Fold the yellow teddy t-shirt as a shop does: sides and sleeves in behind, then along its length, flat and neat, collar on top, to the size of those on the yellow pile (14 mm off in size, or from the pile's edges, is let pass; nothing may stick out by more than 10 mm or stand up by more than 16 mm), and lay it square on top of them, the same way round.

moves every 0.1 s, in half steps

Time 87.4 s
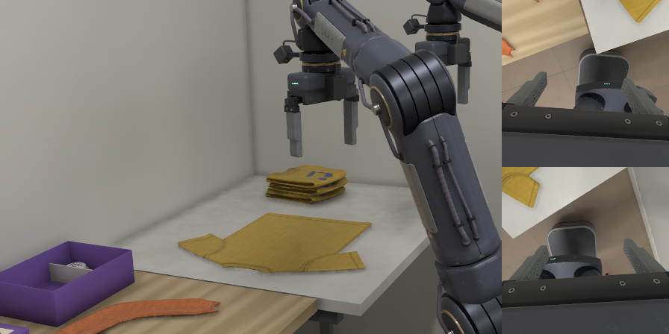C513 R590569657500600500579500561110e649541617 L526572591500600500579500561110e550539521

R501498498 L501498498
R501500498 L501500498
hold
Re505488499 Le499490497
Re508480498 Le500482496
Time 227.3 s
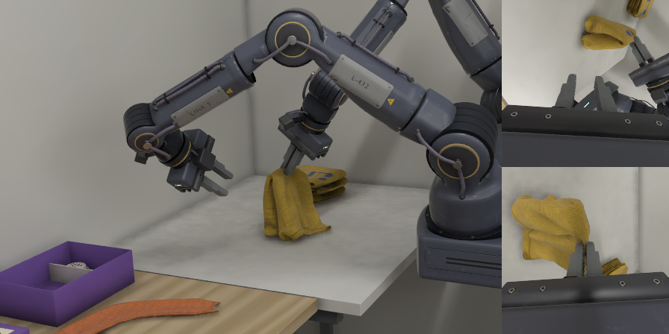C513 R512609701460584536437446556003e588504698 L482601648558562553530424557026e517526609

R471530530484500484500
R471532530484500484500
R472534528485500482500
R473534526485500482500
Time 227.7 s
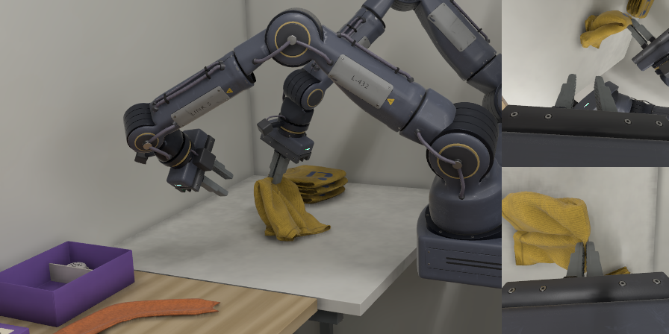C513 R505616707471592526432461562003e581512708 L482600648558562553530424557026e517526609

R474532524484500484500
R478530522486500485500
R489518512490498490500
R498506503
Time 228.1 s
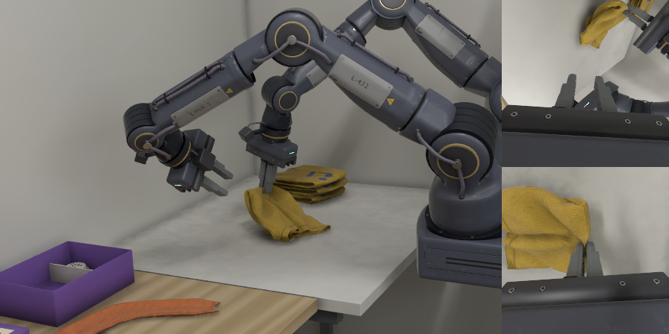C513 R500622712481597517428475565003e575521716 L482601648558562553530424557026e517526609

hold
hold
hold
hold
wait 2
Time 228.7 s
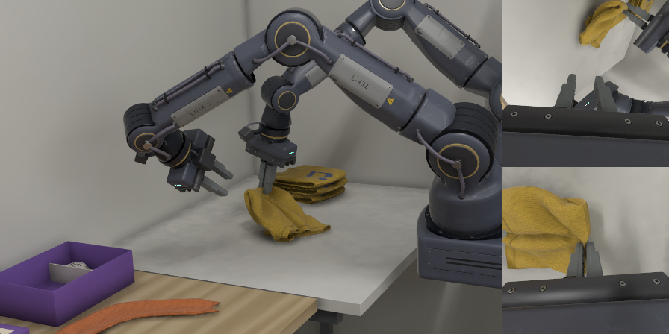C513 R500622712481597517428475564003e575521716 L482600648558562553530424557026e517526609

R492512509494502494500
R483524518489502487500
R481532521486502485500
R483530518487500486500
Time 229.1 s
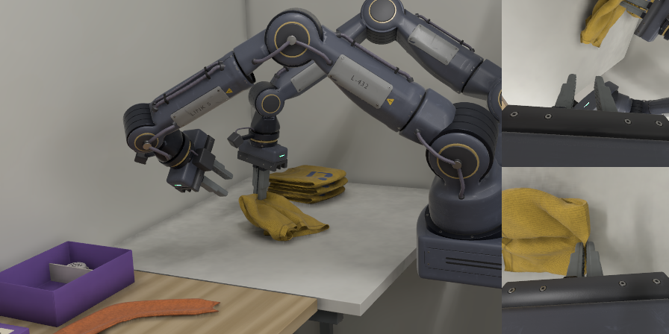C513 R497627715490599509427486567003e571528720 L482601648558562553530424557026e517526609

R487528515488500489500
R488524514490500490500
R489522512490500490500
R491520508490500490500
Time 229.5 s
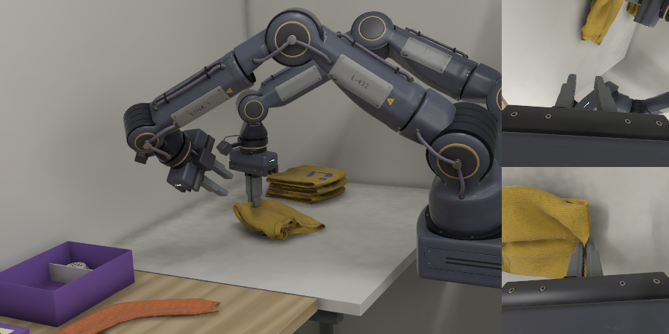C513 R494632718498600502426498567003e566538723 L482600648558562553530424557026e517526609

R493520508492500491500
R493518508493500492500
R494516506493500492500
R496514507493500492500
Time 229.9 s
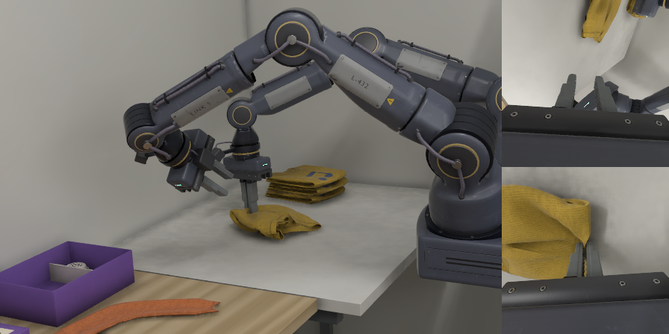C513 R492636719505600496426506567003e562547723 L482600648558562553530424557026e517526609

R497512505494500494500
R500512504494500494500
R501510503494500494500
R502508501496500495500
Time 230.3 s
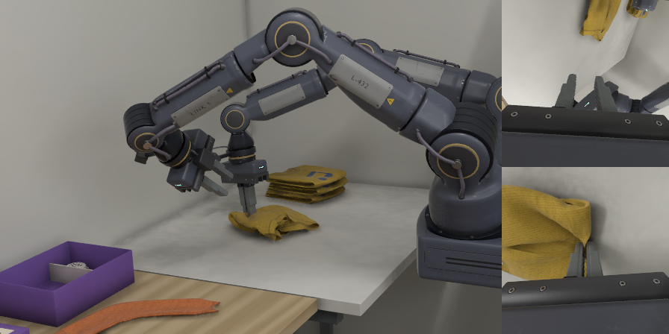C513 R491639720509599492427512567003e560553723 L482600648558562553530424557026e517526609

R500504500
R502502501498500499500
hold
hold
